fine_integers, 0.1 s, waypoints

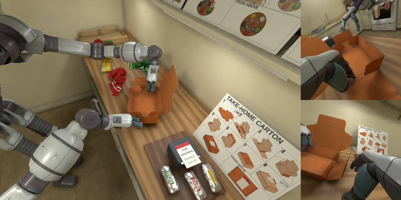R 677 -165 940, 20 33 -92, 98 -8 19, 84, tips 21 6 153, 30 110 155, 6 110 154. L 804 170 909, -10 -1 -99, 0 100 -1, 0, tips 22 -50 151, 29 -67 153, 6 -70 153. Base. Camera 748 -696 1659, 5 71 -70, 100 -6 2
67688,-16460,93983,-21611,-20651,-5786,8393,2120,596,15323,2992,11010,15483,618,11048,15428,80394,16954,90858,-7,-30402,91,0,2172,-5031,15118,2900,-6715,15320,599,-6965,15309,0,0,0

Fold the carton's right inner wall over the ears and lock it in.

67677,-16492,93981,-21591,-20729,-5787,8362,2102,636,15314,2995,10946,15485,614,11183,15422,79864,16485,89358,-6,-30930,11,0,2477,-7288,14166,2908,-5115,14613,680,-6278,15035,-25,0,-1
